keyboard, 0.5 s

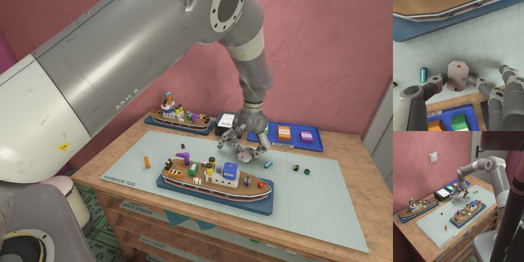R 164 465 589, -2 100 2, -77 -3 63, 41, tips 0 -36 175, 30 98 175, 0 29 178, -30 98 175. Base. Camera 505, -3 53 85, 100 5 0

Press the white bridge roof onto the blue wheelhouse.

> a1 r54 s3 e9 x19 index 0 -3 2 middle 0 -1 0 ring 0 -2 0
